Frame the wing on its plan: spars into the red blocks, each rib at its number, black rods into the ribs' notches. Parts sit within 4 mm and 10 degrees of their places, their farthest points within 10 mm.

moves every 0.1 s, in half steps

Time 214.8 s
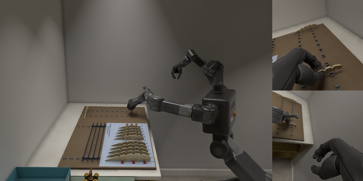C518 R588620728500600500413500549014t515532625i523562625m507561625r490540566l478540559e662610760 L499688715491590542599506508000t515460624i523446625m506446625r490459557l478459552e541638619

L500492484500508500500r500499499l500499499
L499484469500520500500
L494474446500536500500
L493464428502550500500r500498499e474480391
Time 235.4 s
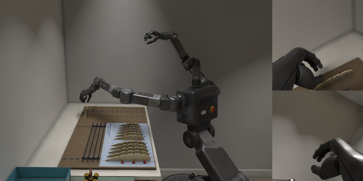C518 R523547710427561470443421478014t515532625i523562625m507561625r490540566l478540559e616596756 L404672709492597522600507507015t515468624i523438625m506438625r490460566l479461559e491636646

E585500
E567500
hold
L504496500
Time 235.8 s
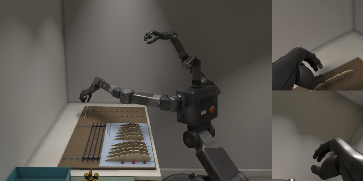C518 R523547710427561470443421478014t515532625i523562625m507561625r490540566l478540559e616596756 L404672709492597522600507507015t515468624i523438625m506438625r490460566l479461559e491636646

hold
hold
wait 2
L504498499
L504510499
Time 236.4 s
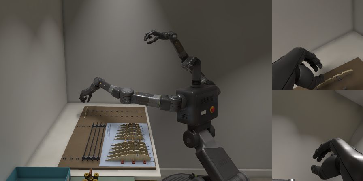C518 R523547710427561470443421478014t515532625i523562625m507561625r490540566l478540559e616596756 L404672709492597522600507507015t515468624i523438625m506438625r490460566l479461559e491636646

L504524499
L506542499
L508552500
L508550500
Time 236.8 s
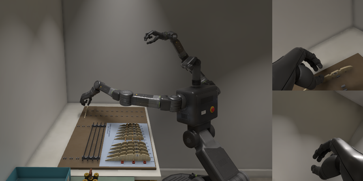C518 R523547710427561470443421478014t515532625i523562625m507561625r490540566l478540559e616596756 L404679709492597522600507506015t515468624i523438625m506438625r490460566l479461559e491639645

L506536499
L504516499
hold
L504496501
R504498499
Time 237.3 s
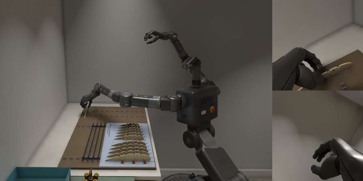C518 R523547710427561470443421478014t515532625i523562625m507561625r490540566l478540559e616596756 L405685709492597522600507507015t515468624i523438625m506438625r490460566l479461559e490641644

hold
hold
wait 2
L504494501
hold
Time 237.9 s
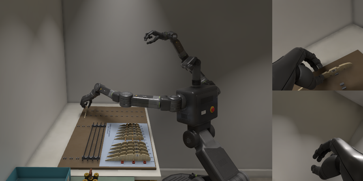C518 R523547709427561470443421478014t515532625i523562625m507561625r490540566l478540559e616596756 L405684709492597522600507507015t515468624i523438625m506438625r490460566l479461559e490641644

hold
L504496499
hold
L504504499
L504518499500498500500
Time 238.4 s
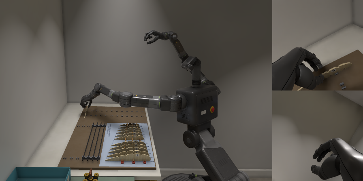C518 R523547709427561470443421478014t515532625i523562625m507561625r490540566l478540559e616596756 L405684709492597522600507507015t515468624i523438625m506438625r490460566l479461559e490641644

L504530499
L502532498
L502526498
hold
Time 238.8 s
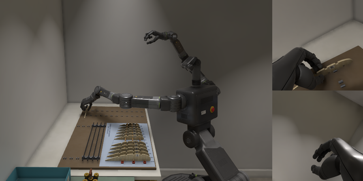C518 R523547710427561470443421478014t515532625i523562625m507561625r490540566l478540559e616596756 L405691709492597522599507507015t515468624i523438625m506438625r490460566l479461559e490644644

hold
hold
Lt500498500i500503500m500503500
Lt500496500i500505500m500505500
Lt500496500i500505500m500505500
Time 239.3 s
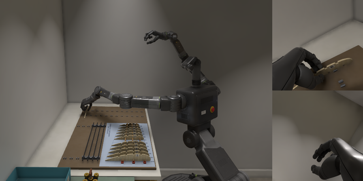C518 R523547709427561470443421478014t515532625i523562625m507561625r490540566l478540559e616596756 L405691709492597522599507507012t515467624i524440625m506440625r490460566l479461559e490644644

Lt500496500i500505500m500505500
Lt500496500i500505500m500505500
Lt500496500i500505500m500505500
Lt500499500m500502500
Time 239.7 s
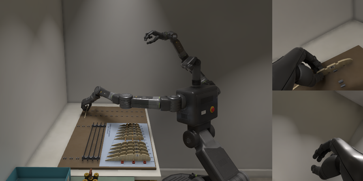C518 R523547709427561470443421478014t515532625i523562625m507561625r490540566l478540559e616596756 L405691709492597522599507507002t515463625i524446626m506446626r490460566l479461559e490644644

Lt501493498i499503499m500503498r500500499l500500499
Lt502486495i498506497m500506496r500500497l500500498
Lt502481492i498508496m500508495l501500497
Lr500500497
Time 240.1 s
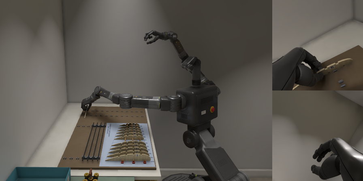C518 R523547710427561470443421478014t515532625i523562625m507561625r490540566l478540559e616596756 L405691709492597522599507507000t515461624i523447625m507447625r490460564l479461558e490644644

L504486499i498509496m499509495r500500497l501499497
L504476499m499509496r500500497
L504466501r500500497l500500498
L504468501t502483494r500500497l500500498
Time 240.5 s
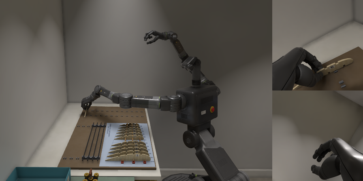C518 R523547709427561470443421478014t515532625i523562625m507561625r490540566l478540559e616596756 L405688709492597522599507507000t515461624i524447625m507447625r490460560l479460554e490643644

L502476500
L502488498
Lr500499498l500499498
hold
hold
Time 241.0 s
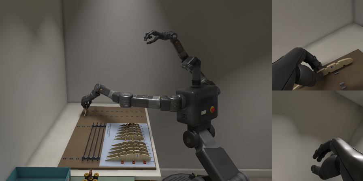C518 R523547710427561470443421478014t515532625i523562625m507561625r490540566l478540559e616596756 L405686709492597522599507507000t515461624i524447625m507447625r491459557l479460552e490642644

L513488486500504500500t502482493i498509497r499499499l500499499
L526478472500510500500e497488440
L543470443500520500500e498486394
L562466418500530500500m498509495r500498499e507490357
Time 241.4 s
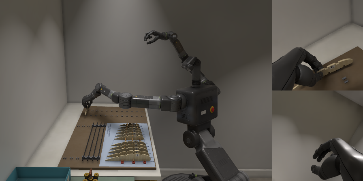C518 R523547710427561470443421478014t515532625i523562625m507561625r490540566l478540559e616596756 L409683705493597522600507501000t516461624i524447626m507447625r490458556l478459551e490641634

L576466396500538500500e518498341
L586464390500542500500e535500338
L588462388500544498500
L590462389500546498500
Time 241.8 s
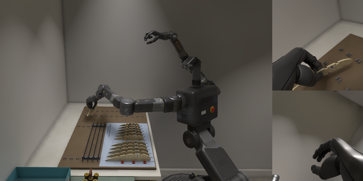C518 R523547709427561470443421478014t515532625i523562625m507561625r490540566l478540559e616596756 L423677685498597523597507477000t515461624i524447626m506447625r490457555l478459551e495640604

L590466387498546498500
L590470387498546500500
L592476387500546500500
L593482385500546500500e584514400
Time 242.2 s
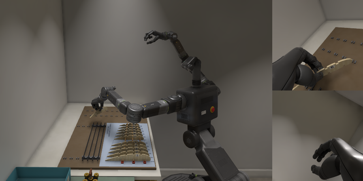C518 R523547709427561470443421478014t515532625i523562625m507561625r490540566l478540559e616596757 L438672666504598522588507453000t515461624i524447626m506447625r490457555l478459551e508641581

L595486386500546498500
L592492387498546498500
L594498387498546498500
L594504389500546500500
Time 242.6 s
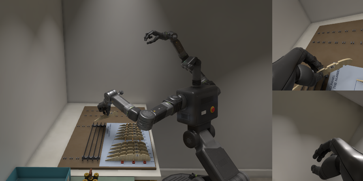C518 R523547709427561470443421478014t515532625i523562625m507561625r490540566l478540559e616596757 L458671642511598519568507427000t515461624i524447626m506447625r490457555l478459551e525644566

L596510390500546500500e584532453
L594516389500548500500
L594520391500546500500
L594524391500546498500
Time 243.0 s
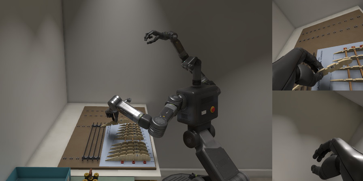C518 R524546709427561470443421478014t515532625i523562625m507561625r490540566l478540559e616596757 L476674621515598515544507410000t515461624i524447626m506447625r490457555l478459551e542650557

L595524394498546498500e573524479
L593522397498544500500e570528485
L582526408498540500500
L567528423500532500500
